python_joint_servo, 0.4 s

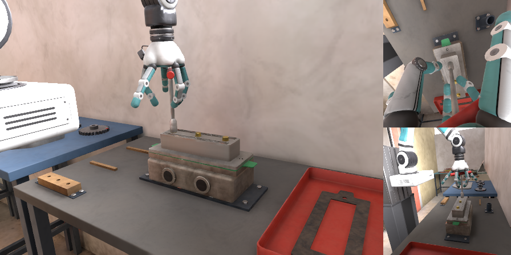R joints 8 10 128 0 41 61, 457 -53 220, 0 0 -100, 36 -93 0, 44, tips 0 -30 147, 113 -38 128, 17 24 147, -17 25 147, -113 -37 129. Torso joints 761. Camera -114 -528 350, 79 55 -27, 56 -83 -4
arm.servo_j([0.135, 0.180, 2.235, 0.000, 0.723, 1.064])
arm.gripper.move(0.044)
arm.move_thumb(0.000, -0.030, 0.147)
arm.move_index(0.113, -0.038, 0.128)
arm.move_middle(0.017, 0.024, 0.147)
arm.move_ring(-0.017, 0.025, 0.147)
arm.move_little(-0.113, -0.037, 0.129)
torso.move(0.761)

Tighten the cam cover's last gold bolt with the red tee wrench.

arm.servo_j([0.125, 0.191, 2.221, -0.003, 0.731, 1.489])
arm.gripper.move(0.043)
arm.move_index(0.114, -0.034, 0.128)
arm.move_middle(0.018, 0.024, 0.147)
arm.move_ring(-0.019, 0.022, 0.146)
